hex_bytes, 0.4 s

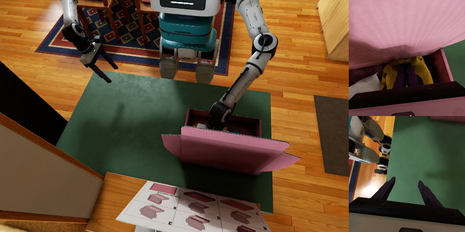R -361 785 696, 37 93 -8, -25 2 -97, 81. L 86 878 273, -20 90 -38, -96 -10 26, 8. Base. Camera 903, -4 87 49, 100 5 0

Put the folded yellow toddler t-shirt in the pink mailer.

8008008008008008005D97F98198067FE8087FFD30800800800
